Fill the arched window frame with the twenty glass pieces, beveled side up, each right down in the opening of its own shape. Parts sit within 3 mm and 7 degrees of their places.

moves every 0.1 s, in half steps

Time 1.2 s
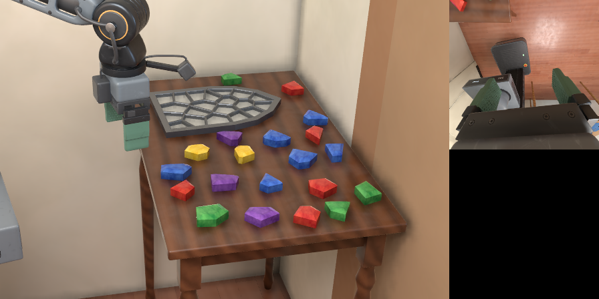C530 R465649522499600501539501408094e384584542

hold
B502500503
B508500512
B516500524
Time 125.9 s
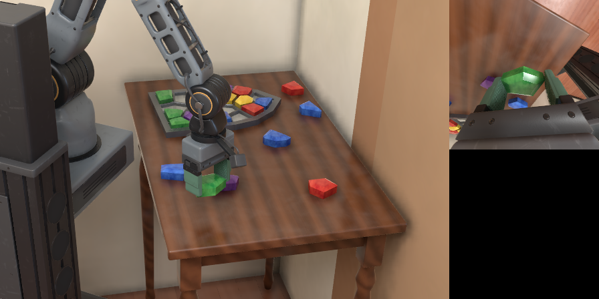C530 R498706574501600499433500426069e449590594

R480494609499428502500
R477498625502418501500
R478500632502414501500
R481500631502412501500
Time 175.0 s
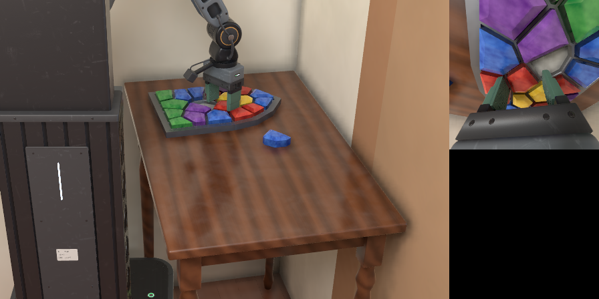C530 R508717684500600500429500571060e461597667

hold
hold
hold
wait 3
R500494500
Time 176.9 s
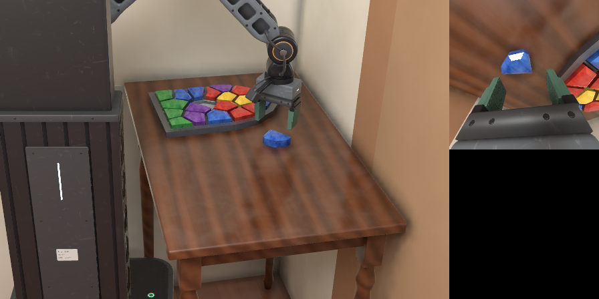C530 R540713652499600500413499549075e476608651

R513514490501498498500
hold
hold
hold
hold
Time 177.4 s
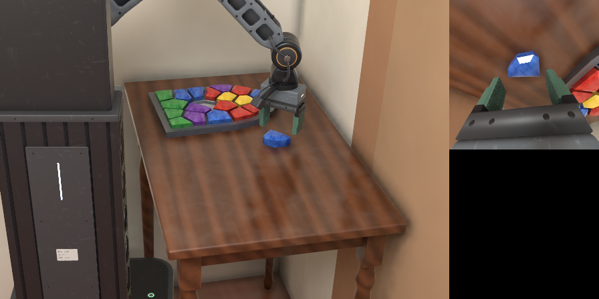C530 R542715650500600500413500548075e478609651

R500506500
R501514498
R501520498
R498522499
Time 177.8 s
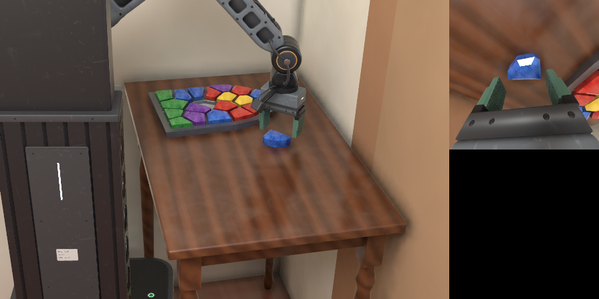C530 R542718650500600500413500549075e479611651

R500518500
R500510500500500500478
R500504500
hold
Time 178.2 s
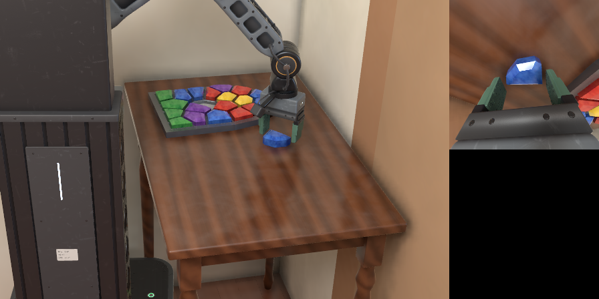C530 R542720650500600500413500549069e480612651

hold
hold
hold
hold
R500494500
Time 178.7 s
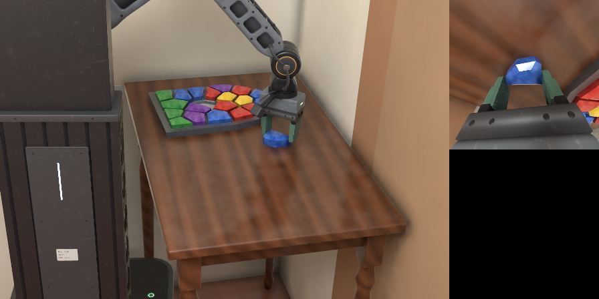C530 R542721650500600500413500549060e480612651

R500486500
R500468500
R497450501
R497444503498494499500
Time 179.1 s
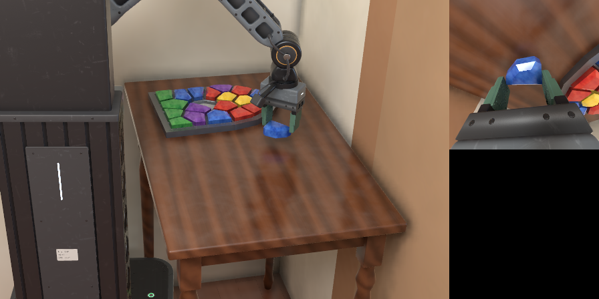C530 R542714650500600500413500549060e477609651

R493448506500486500500
R484464513499468502500
R472482519499450502500
R465494526500432500500
